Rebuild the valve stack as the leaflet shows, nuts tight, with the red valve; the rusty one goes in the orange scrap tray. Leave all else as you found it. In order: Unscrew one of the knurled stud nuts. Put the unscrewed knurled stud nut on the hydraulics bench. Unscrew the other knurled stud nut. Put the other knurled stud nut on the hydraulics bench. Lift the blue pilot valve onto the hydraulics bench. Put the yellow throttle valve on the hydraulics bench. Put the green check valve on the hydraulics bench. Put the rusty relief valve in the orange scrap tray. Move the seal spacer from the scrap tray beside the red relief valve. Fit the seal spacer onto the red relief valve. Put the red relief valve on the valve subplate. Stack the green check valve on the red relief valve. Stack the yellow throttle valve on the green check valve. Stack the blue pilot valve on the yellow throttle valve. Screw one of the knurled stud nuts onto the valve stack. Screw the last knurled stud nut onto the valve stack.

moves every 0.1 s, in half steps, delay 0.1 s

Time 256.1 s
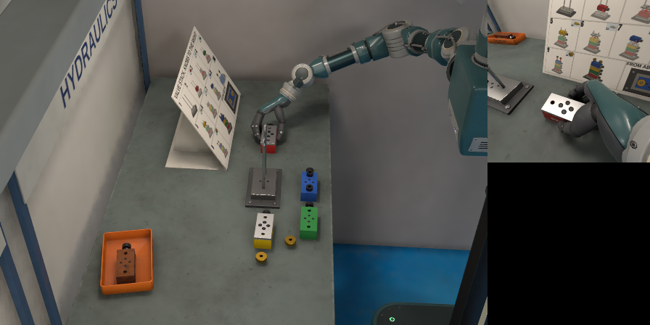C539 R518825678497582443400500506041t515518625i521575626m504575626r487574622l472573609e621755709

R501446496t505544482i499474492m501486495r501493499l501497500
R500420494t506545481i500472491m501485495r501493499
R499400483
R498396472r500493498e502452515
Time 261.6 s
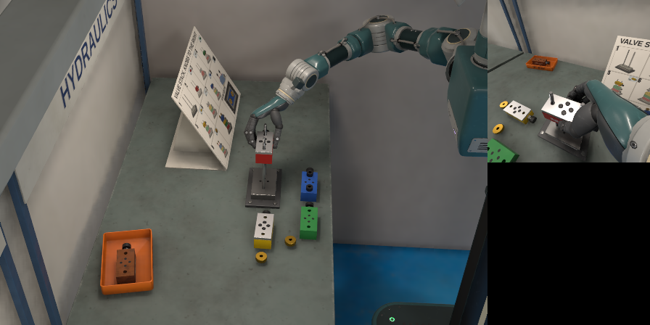C539 R512795625497582443400497501040t515519625i521574625m503573625r487572622l472571609e604751703

R503588500e499538483
R504572498e498530485
R504552498e496520489
R504532498e497512492
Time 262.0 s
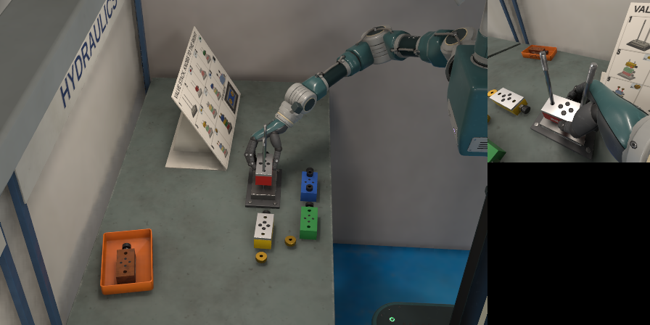C539 R512814625497582443400497501040t515519625i521574625m503573625r487572622l472571609e604757700

R503512500e497506495
Re497502497
hold
hold
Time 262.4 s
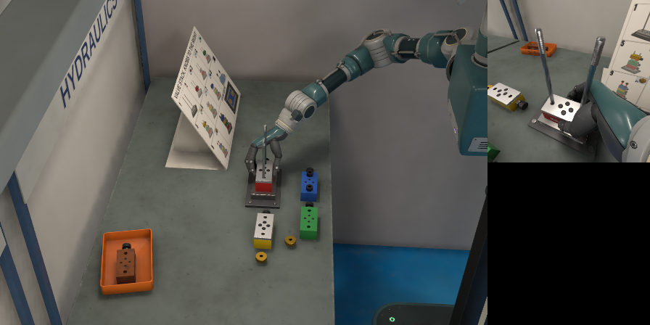C539 R512817625497582443400497501040t515519625i521574625m503573625r487572622l472570609e604758700

hold
hold
Rt503546481i499473492r501492498l501497500
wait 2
R503502497t500525494i499486497m501493498r500496499l500499500
Rt499500500i500499500m500499500r499500500l499500500
Rt500499500i500501500m500501500r500501500l500501500
Rt500499500i500502500m500502500r500502500l500502500
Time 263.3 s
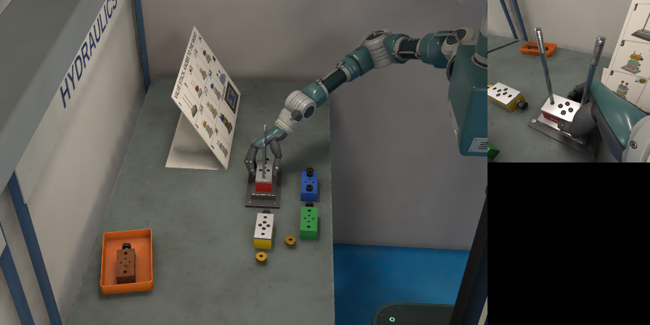C539 R512817625497582443400497501041t516518625i521574626m504573626r487572622l472571609e604758700

Rt500499500i500502500m500502500r500503500l500503500
R503496497t500498500i500502500m500503500r500503500l500503500
R503486497t499493499i500507500m500507500r500508500l500511500
R503472497t499490500i500512500m500512500r500511500l501512500
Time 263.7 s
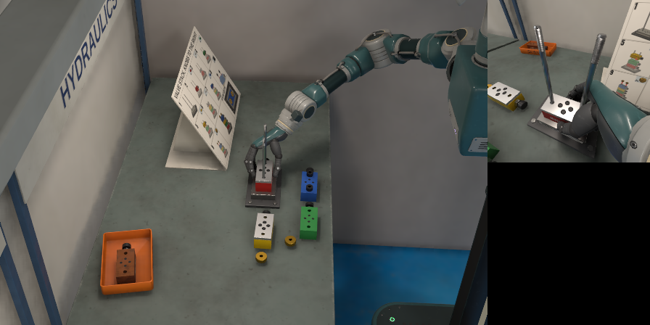C539 R512817625497582444400497501046t516515625i521577626m504576626r487575622l472573609e604759700

R503446497t500493500i500508500m500508500
R503418497t500498500i500502500m500503500r500504500l501503500e498462517
R503396497l500502500
R501384496l500502500
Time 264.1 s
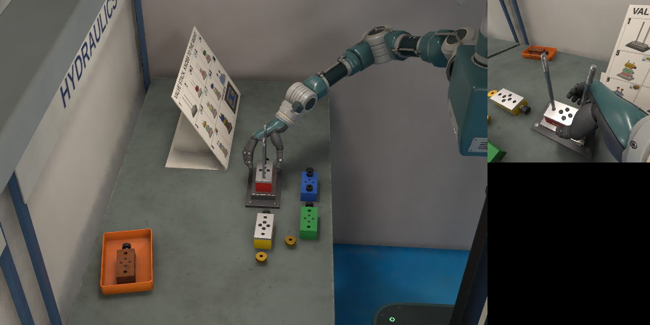C539 R512804625497582444400497501064t515507625i521586626m503586626r487586622l473586609e604752703

R501380496
R503380497
R503382497e494452510
R505388494
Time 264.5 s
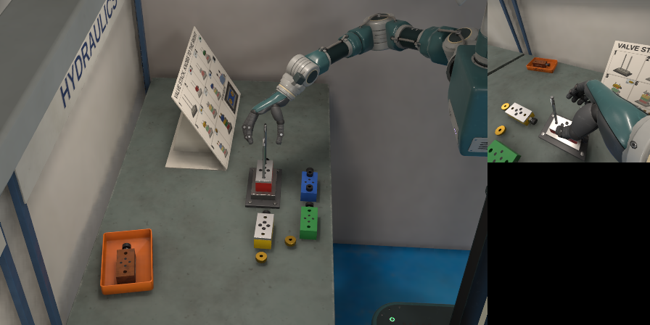C539 R513780625497583444400497502063t515508624i521586626m503586626r487586622l473587609e603743705

R513410482
R525440466
R544470438
R559488416499502499500
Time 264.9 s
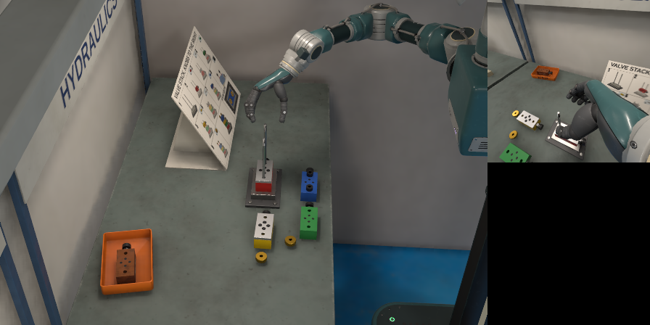C539 R516764621497583444400497502063t515508624i521586626m503586626r487586622l473587609e601739705

R569506404
R568522405499502499500
R559550418e477532474
R547578435501502499500
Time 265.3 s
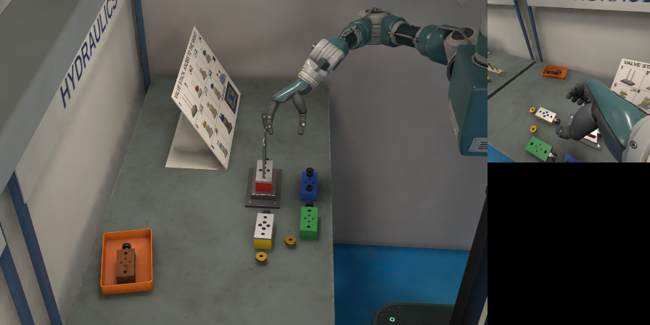C539 R527765604497582443400498503063t515508624i521586626m503586626r487586622l473587609e597742701

R537598452
R533606460499502499500
R530610463499502499500
R527610463e513566474
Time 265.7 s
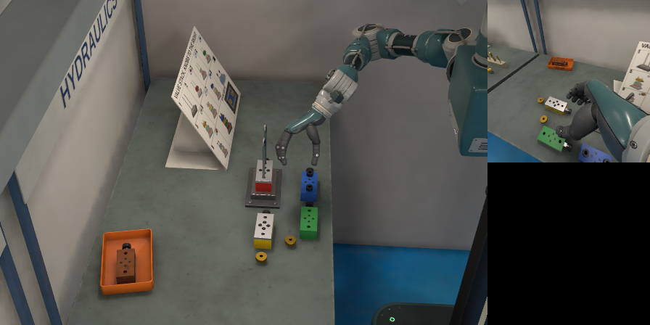C539 R535784593497582443400499504063t515508624i521586626m503586626r487586622l473587609e596753696

R527610463500502500500e514562472
R526604464500502500500e517560469
R522586472e517550475
R516562479500502500500
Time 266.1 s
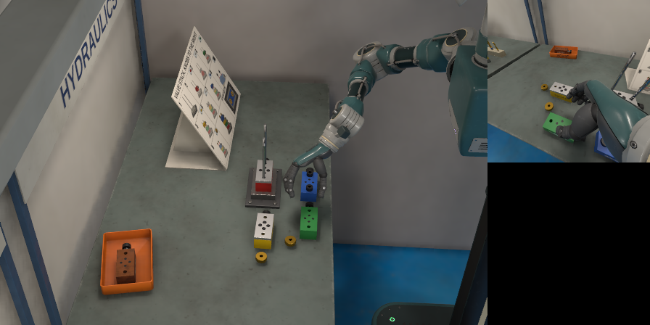C539 R540806586496582443400499505063t515508624i521586626m503586626r487586622l473587609e598767690

R509532490
R505510494
hold
hold
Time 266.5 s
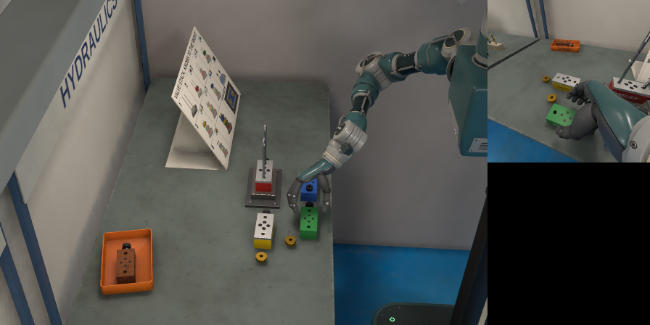C539 R542814584496582443400499506063t515508624i521586626m503586626r487586622l473587609e600772688

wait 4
R501500499
R500500500
hold
hold
hold
R501526499
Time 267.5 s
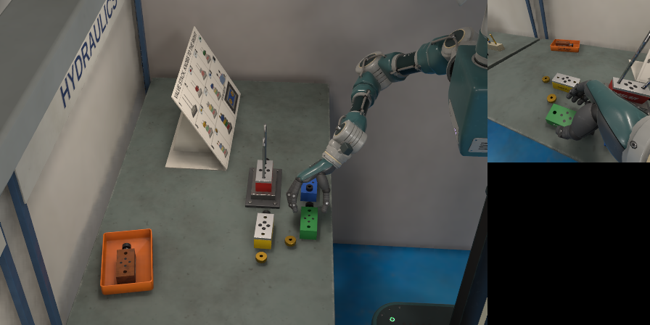C539 R542814584496582443400500506063t515508624i521586626m503586626r487586622l473587609e600772688

R500550500
R501556499
R501542499
R501524499
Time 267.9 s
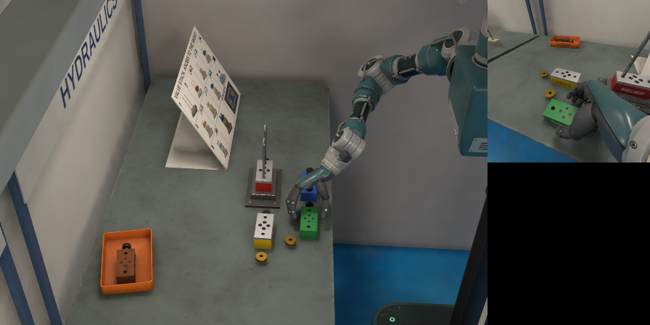C539 R542822584496582443400500506063t515508624i521586626m503586626r487586622l473587609e602775686

hold
hold
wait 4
R504498496501502499500t500505500i500497500m501495500r500495500l499495500
hold
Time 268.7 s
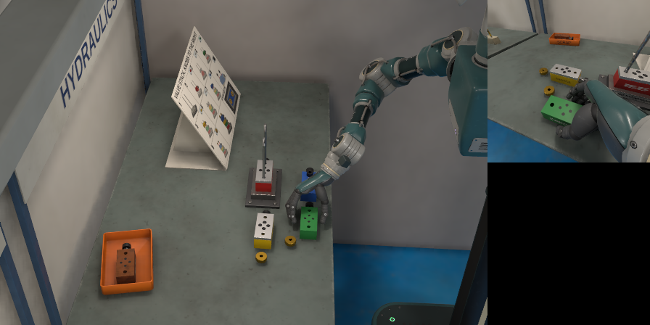C539 R542825584496582443400500506063t515508624i521586626m503586626r487586622l473587609e603776686

R504498496t500505500i500497500m500494500r500495500l500495500
Rt500504500i500496500m500494500r500495500l500495500
Rt500504500i500496500m500494500r500495500l500495500
Rt500504500i500495500m500494500r500495500l500495500
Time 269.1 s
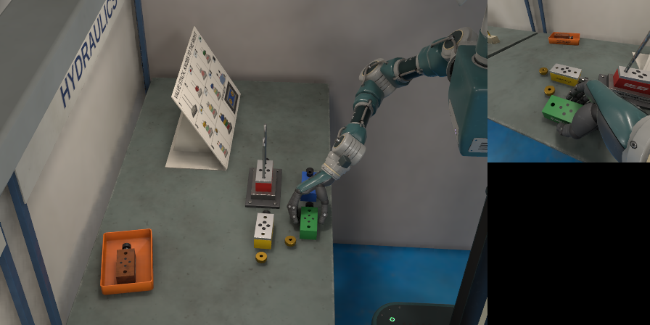C539 R542825584496582443400500507052t515513624i521582626m504579626r487580622l473581609e603776685

Rt500504500i500494500m500494500r500495500l500495500
Rt500504500i500494499m500499499r500494500l500495500
Rt500499500i500493500r500499500l500495500
Rt500508499i500495499m500495499r500498499
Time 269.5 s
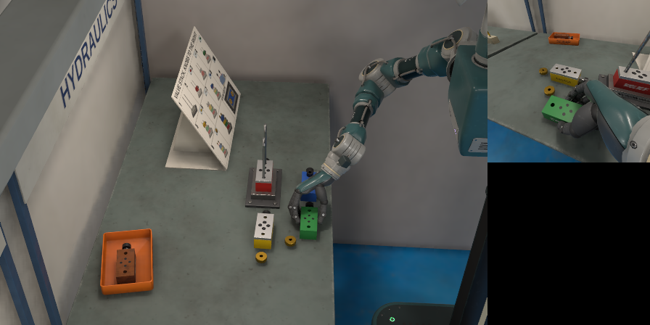C539 R542825584496582443400500507044t515516625i521575626m504575625r487574622l473573609e603776685

Rt502526494i500487497m500490498r501496499l500499500
R504496498t504542485i499479494m500487496r501494499l500498500
R504486498t504546482i499476493m500486495r501494499e493488505
R503472497i499475492m501484495r500493499l500497500
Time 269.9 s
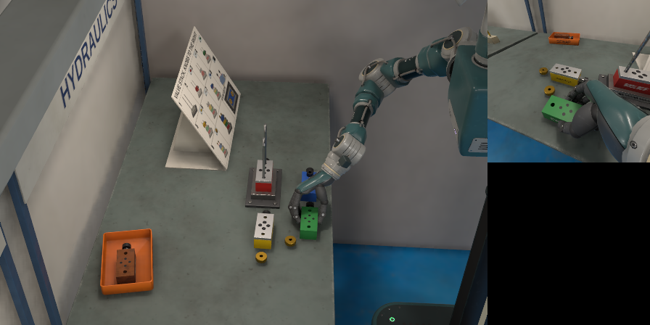C539 R542825584496582443400500507040t516519624i520574625m504573625r488573622l472572609e603776686

R500448497
R497426500t505545481l501497500
R492408512i500475493r501493498
R487400521e478444528
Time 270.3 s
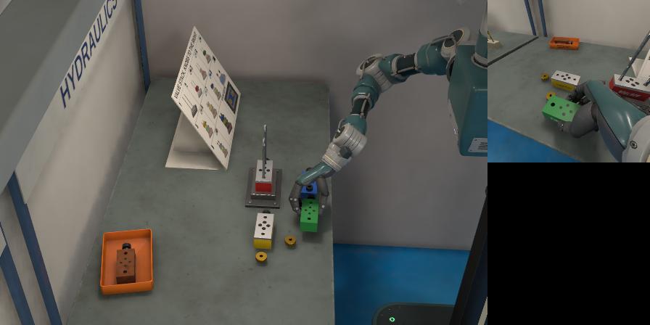C539 R542815584496582443400500507040t516519624i520574625m504573625r487572622l472570609e601773687

R480396528500498500500e477434533
R477398533e481432534
R474396536t502545481l501498499e488434532
R474394536e492434530
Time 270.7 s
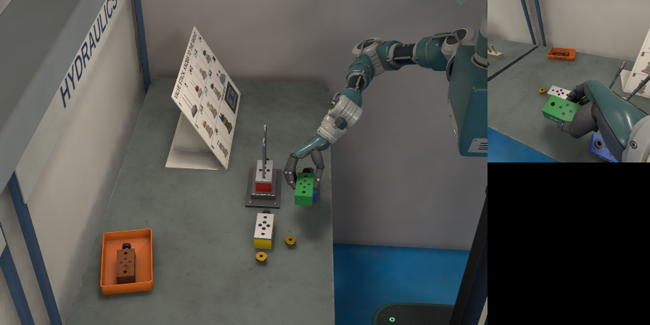C539 R537795590497582443400501507039t517519624i520574625m504573625r488572622l472570609e597762693

R474394536499498501500e495430530
R474396536
R471402541
R465412549
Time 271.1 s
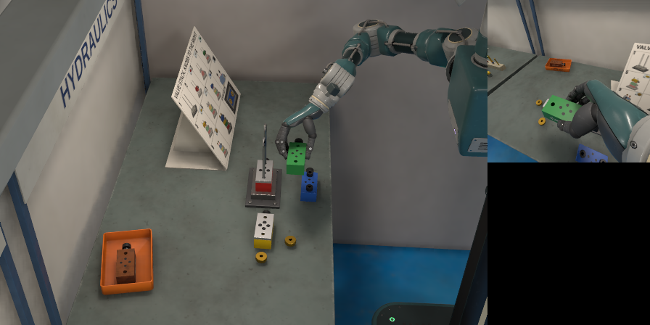C539 R532775598497582442400500506040t517519624i520574625m504573625r488572622l473570609e596749698

R454438564501498501500
R445466577
R440492586
R441502582t501545481r500494499
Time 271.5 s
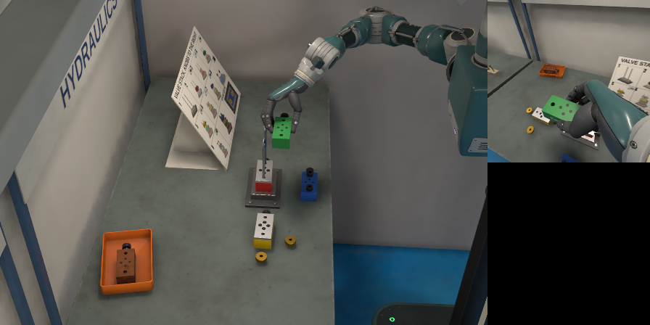C539 R522765612497582443400500504040t517519624i520574625m504573625r488572622l473570609e599741703

R454506564e515494510
R469502544e507490507
R486498522
R496494507500500500500
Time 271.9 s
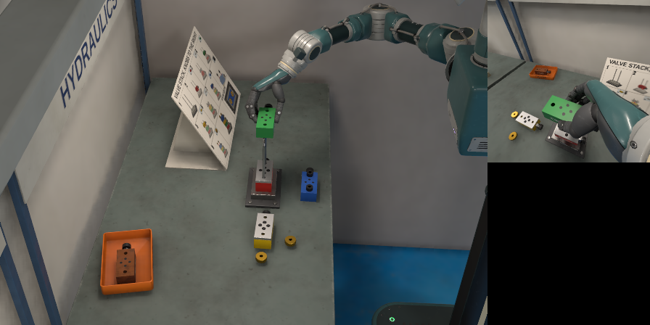C539 R513767624497582443400500504040t516519624i520574625m504573626r487572622l473570609e602739705

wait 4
R504494498
hold
R505494497
hold
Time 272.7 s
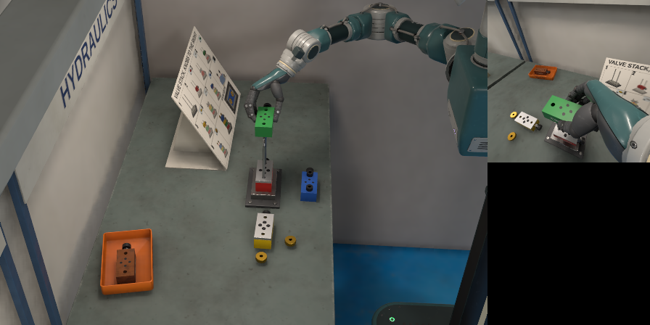C539 R512767625498582443400500504040t516519624i520574625m504573626r487572622l473570609e602739706

hold
hold
R501498499501496501500
R500504500502492504500t501545481l501498500
R500506500
